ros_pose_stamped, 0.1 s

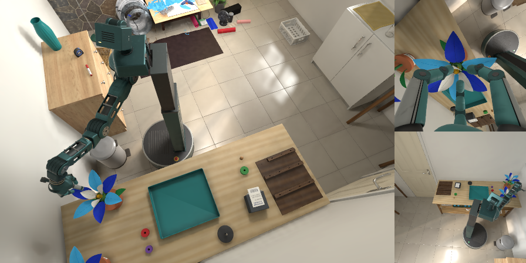R 364 578 371, -4 0 -100, -71 -70 3, 31, tips 0 -24 152, 21 12 153, -20 12 152. Base. Camera -257 805 1478, -2 -40 -92, -100 8 -1
pose: {position: {x: 0.3644, y: 0.5776, z: 0.3711}, orientation: {x: 0.922, y: -0.387, z: -0.020, w: 0.007}}
gripper: {position: 0.0313}
thumb: {thumb_x: 0.0000, thumb_y: -0.0244, thumb_z: 0.1523}
index: {index_x: 0.0210, index_y: 0.0121, index_z: 0.1527}
middle: {middle_x: -0.0202, middle_y: 0.0116, middle_z: 0.1521}
base: {forward: 0.0000, left: 0.0000, turn_left: 0.000}

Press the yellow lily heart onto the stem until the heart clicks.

pose: {position: {x: 0.3994, y: 0.5620, z: 0.3819}, orientation: {x: 0.924, y: -0.383, z: -0.012, w: 0.003}}
gripper: {position: 0.0314}
thumb: {thumb_x: 0.0000, thumb_y: -0.0238, thumb_z: 0.1527}
index: {index_x: 0.0203, index_y: 0.0116, index_z: 0.1519}
middle: {middle_x: -0.0203, middle_y: 0.0115, middle_z: 0.1521}
